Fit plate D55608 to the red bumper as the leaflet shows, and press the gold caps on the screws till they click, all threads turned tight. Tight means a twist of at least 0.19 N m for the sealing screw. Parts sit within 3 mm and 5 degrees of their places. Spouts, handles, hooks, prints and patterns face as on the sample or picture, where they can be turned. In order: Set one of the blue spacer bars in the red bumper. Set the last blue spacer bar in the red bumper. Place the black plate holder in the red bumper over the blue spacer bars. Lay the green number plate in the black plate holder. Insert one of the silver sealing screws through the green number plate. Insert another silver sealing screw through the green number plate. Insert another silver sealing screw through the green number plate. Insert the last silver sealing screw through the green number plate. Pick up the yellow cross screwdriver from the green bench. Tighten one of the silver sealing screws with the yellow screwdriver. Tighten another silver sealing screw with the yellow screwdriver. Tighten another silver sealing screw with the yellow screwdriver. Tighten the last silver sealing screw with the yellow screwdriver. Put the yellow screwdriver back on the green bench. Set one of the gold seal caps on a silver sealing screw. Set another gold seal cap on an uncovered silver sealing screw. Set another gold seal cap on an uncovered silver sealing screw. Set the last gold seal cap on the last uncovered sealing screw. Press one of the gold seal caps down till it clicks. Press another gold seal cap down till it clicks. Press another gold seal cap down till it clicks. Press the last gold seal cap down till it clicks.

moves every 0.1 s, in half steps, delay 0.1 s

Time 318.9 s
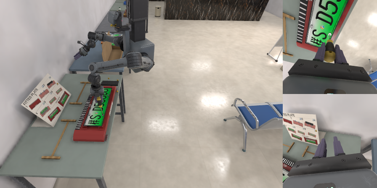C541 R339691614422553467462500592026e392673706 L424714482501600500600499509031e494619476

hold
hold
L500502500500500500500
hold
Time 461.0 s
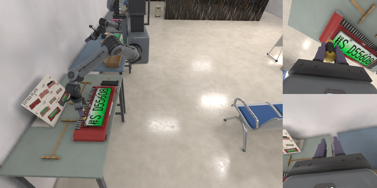C541 R355672673415553500500500600026e439653738 L404702439500600501463499593031e464596477

hold
hold
L500492500
L502486496499500502500
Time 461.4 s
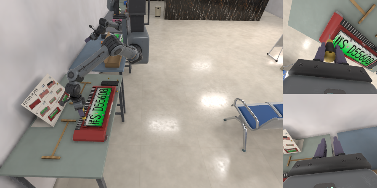C541 R355672673415553500500500600026e439653738 L404702439500600501463499593031e464596477

L503486486499502506500
L505492471498502513500
L507502454495504520500
L511514438494504526500
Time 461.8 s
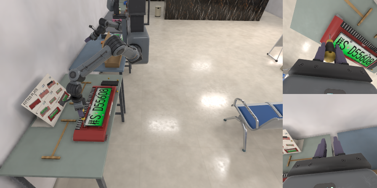C541 R354672673415553500500500600026e439653738 L405700435493600499464498593031e468596476

L514528424493506532500
L514538413490508538500
L516542410487506538500
L516542410487506538500
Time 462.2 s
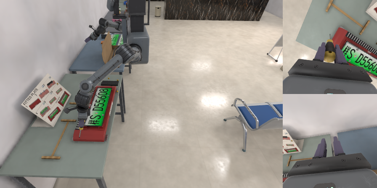C541 R355672673415553500500500600026e439653738 L408706417469595494469496595031e482604467

L516540410487506538500
L516540410487506538500
L516540410487506538500
L517538412487506538500
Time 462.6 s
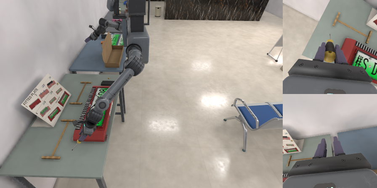C541 R355672673415553500500500600026e439653738 L412715398443581488475496597031e495619459

L516532423487504534500
L512526437489504526500
L507518454493502519500
L505512471495500513500
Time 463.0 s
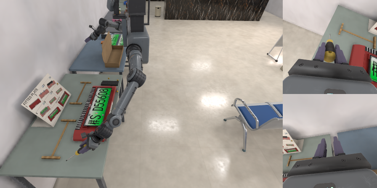C541 R355672673415553500500500600026e439653738 L415722382426565485479499598031e498638456

L503504486496500507500
hold
L501498498
hold
hold
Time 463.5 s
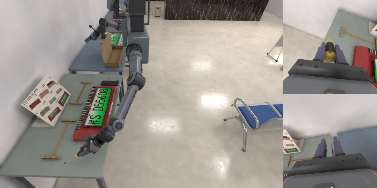C541 R355672673415553500500500600026e439653738 L415723380423561484479500598031e497644456

R500510500e500510500 L500510500e500510500
R500524500e500524500 L500524500e500526500
R500540500e500540500 L500540500e500540500
R500548500e504544502 L500548500e498548499
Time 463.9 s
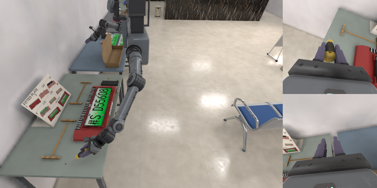C541 R355676673415553500500500600026e439656738 L415727380423562484479500598031e497647456

R500552500e505544503 L498550499e498550499
R500548500e504544502 L500548500e498548499
R500538500e500538500 L500538500e500540500
R500536500e498538499 L500534500e500536500
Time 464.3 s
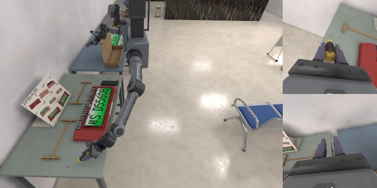C541 R355686673415553500500500600026e440666738 L415738380423562484479500598031e497658456

R500530500e495540497 L500528500e502532501
R500514500e495526497 L500514500
hold
hold
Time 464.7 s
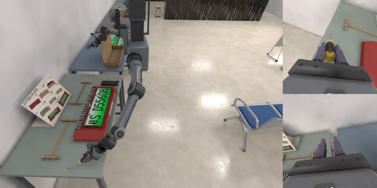C541 R355691673415553500500500600026e439673738 L415743380423561484479500598031e497664456

L500504500
hold
L500500500500500500508
L500502500
L500508500
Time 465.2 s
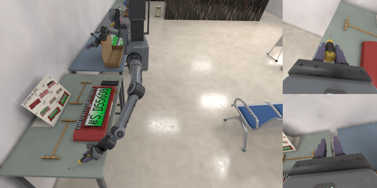C541 R355691673415553500500500600026e439673738 L415743380423562484479500598031e497664456

L502516501
L503522499
L506530501
L512536504
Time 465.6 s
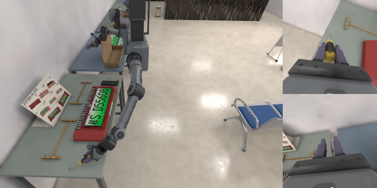C541 R355691673415553500500500600026e439673738 L416746380423562484479500598032e497666456

L518542505
L520546505
L521548504
L519548503
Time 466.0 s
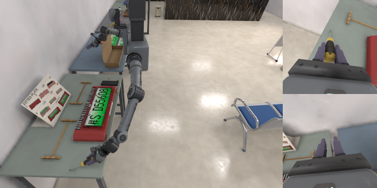C541 R355691673415553500500500600026e439673738 L419755380423561484479500598032e497672456

L514546503
L510542503
L508536502
L506528501
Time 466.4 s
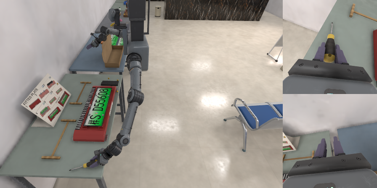C541 R355691673415553500500500600026e439673738 L422765381423561484479500598032e496681457

L504520502
L503512499
L500506500
hold
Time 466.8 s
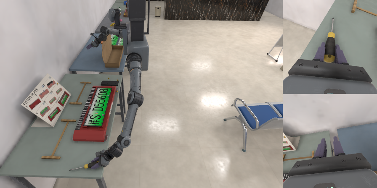C541 R355691673415553500500500600026e439673738 L423770381423561484479500598032e495685458

L500502500
hold
L500502500500500500524
hold
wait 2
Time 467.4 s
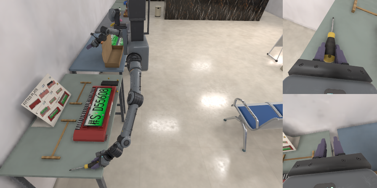C541 R355691673415553500500500600026e439673738 L423770381423561484480500598033e495685458

L500502496
hold
hold
hold
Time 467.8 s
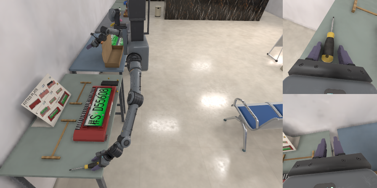C541 R355691673415553500500500600026e439673738 L424770381423561484479500598055e495686458

L502496501
L505488503
L511474501
L513466502
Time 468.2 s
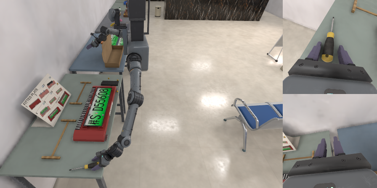C541 R354691673415553500500500600026e439673738 L424769381423561484479500598056e496684458

L514462503
L515466505
L512474504
L508482502
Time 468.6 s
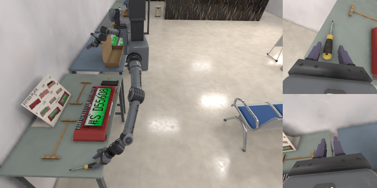C541 R355691673415553500500500600026e439673738 L427761382423561483479500598056e498674456

hold
hold
hold
hold
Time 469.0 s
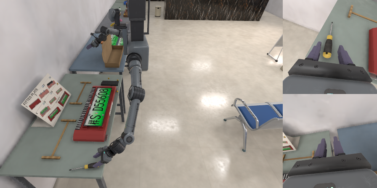C541 R355691673415553500500500600026e439673738 L428759382423561484479500598056e498672456

L500498500
R500492500e500492500 L500492500e500492500
R500480500e500478500 L500480500e500480500
R500466500e498466499 L500466500e500466500
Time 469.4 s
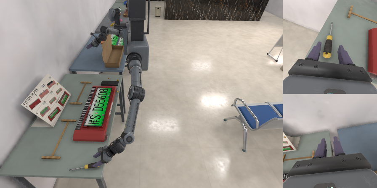C541 R355690673415553500500500600026e439672738 L428757382423561484479500598056e498671456

R500454500e495462497 L500454500e500454500
R500454500e496460498 L500452500e500452500
R498460499e498460499 L501458498e500460500
R500466500e500464500 L500466500e500468500
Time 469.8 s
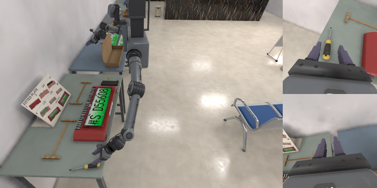C541 R355680673415553500500500600026e438664738 L428747382423561484479500598056e498662456

R500466500e500468500 L499468502e500470500
R500464500e500464500 L500464500e499464502
R501462498e500460500 L500460500e500462500
R501462498e500462500 L500462500e500464500
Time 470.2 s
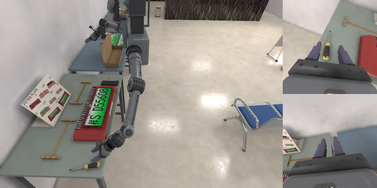C541 R354672673415553500500500600026e438656738 L428740382423561484479500598056e498654456

R500460500e500460500 L500460500e500460500
R500460500e500460500 L500462500e500462500
R500466500e504460502 L500464500e500466500
R500478500e507466504 L500476500e500478500
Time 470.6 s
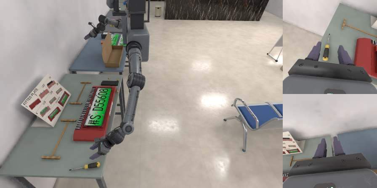C541 R355663673415553500500500600026e438647738 L428731382423561484479500598056e498645456

hold
hold
R500498500
hold
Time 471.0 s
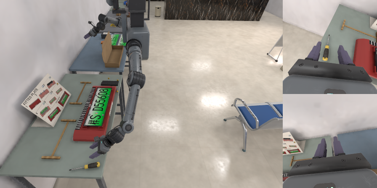C541 R355662673415553500500500600026e439643738 L428729382423561484479500598056e498642456

hold
B499500500
B493501500
B483502500
B472504500
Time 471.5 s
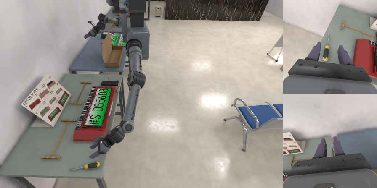C541 R355661673415553500500500600026e440643738 L429729382423561484479500598056e499642456

B461505500
B453506500
B446507500
B440509500
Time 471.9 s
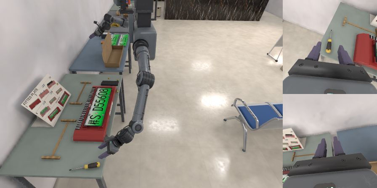C541 R371661673415553500500500600026e456643738 L445729382423561484479500598056e515642456

B437509500
B436509500
B437508500
B439508500
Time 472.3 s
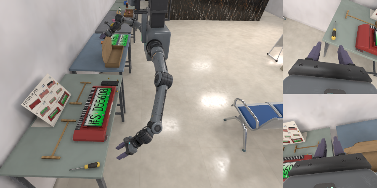C541 R399662672415553500500500600026e484643737 L473729381423562484479500598056e543642455

B444508501
B451507501
B459505500
B468504500
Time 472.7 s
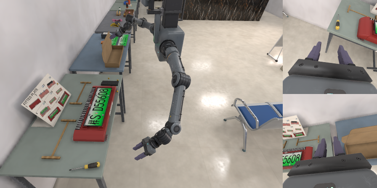C541 R425662671415553500500500600026e509643736 L499729380423562484479500598056e568642454

B479503500
B491502500
B498500504
B501500514
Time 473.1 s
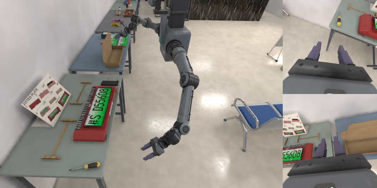C541 R435662671415553500500500600026e519643736 L509729380423562484479500598056e579642454

B501500527
B500500539
B499500549
B499500558
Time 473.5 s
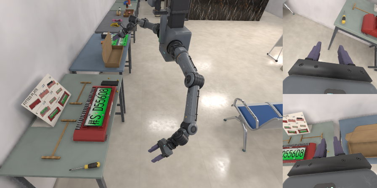C541 R429662660415553493492500600026e509643732 L525729376424561478472500596056e589642455

B500500566
B500500571
B500500574
B500500575
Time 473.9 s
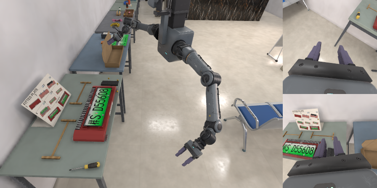C541 R421662631418553477473500596026e484643716 L570729371430561464454500589056e618642461

B500500574
B500500570
B500500564
B500500556
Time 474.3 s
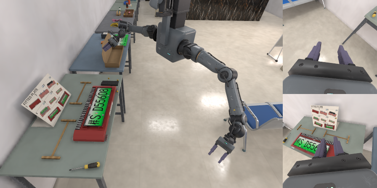C541 R418662595426553459452500588026e461643693 L622729376440561449435500576056e648642474

B500500546
B500500536
B500500524
B500500511
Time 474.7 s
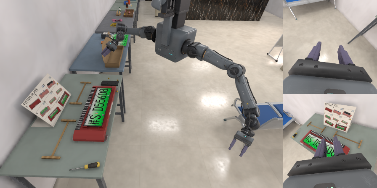C541 R421662572432553449440500580026e448643675 L655729385448561440425500566056e666642486

hold
hold
R498510508500500500508 B500500500
R498522517501500498500
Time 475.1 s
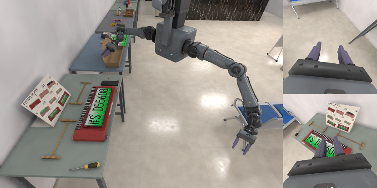C541 R421661569433553447438500578026e447643673 L659729387449561439423500564056e668642488

R498540530504498497500
R495556542504498496500
R493572555505498494500
R492580561505498494500
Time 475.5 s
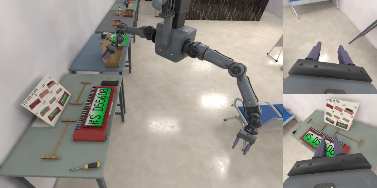C541 R420670576435555448438500578034e453640684 L659729387449561439423500564056e668642488

R492584565505498494500
R491586567504496493500e557444556
R491584567504496493500e549454540
R491582567505498494500
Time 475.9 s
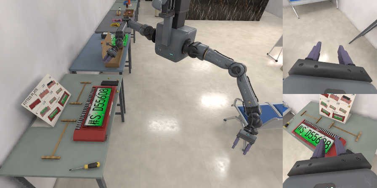C541 R418688589439561450436499577034e466628699 L659729387449561439423500564056e668642488

R492586565505498494500
R490586564505498494500
R492584565505498494500
R492584565505498494500
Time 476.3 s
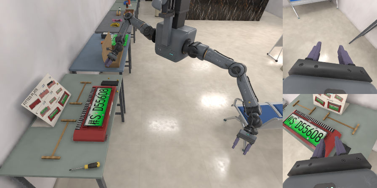C541 R416707604443566452435499576034e471622703 L659729387449561439423500564056e668642488

R492584565505498494500
R492586565505498494500
R492586565505498494500
R492584565505498494500
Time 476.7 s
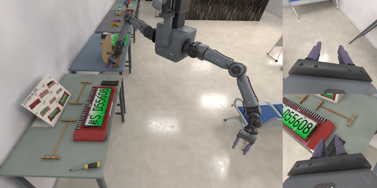C541 R414726619447571453434499575034e470623702 L659729387449561439423500564056e668642488

R492584565505498494500
R491584563505498494500
R491582558505498494500
R490578551505498494500
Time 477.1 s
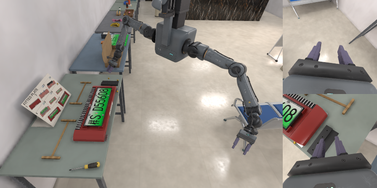C541 R412745633451575455432499574034e467629700 L659729387449561439423500564056e668642488

R489568535504498496500
R489556521504498496500
R491538509
R493522501
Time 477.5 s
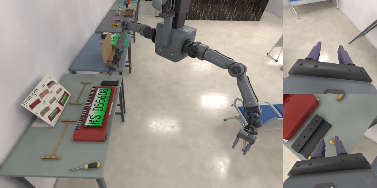C541 R410760641455578457431500572034e463638697 L659729387450561439423500564056e668642488

R496510498
R498502499
hold
hold
hold
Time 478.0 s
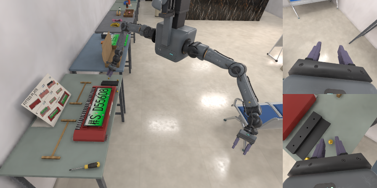C541 R409763641455579457431500572034e463640696 L659729387449561439423500564056e668642488

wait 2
R497504496501500498496
R494510495
R491518491
R491524491
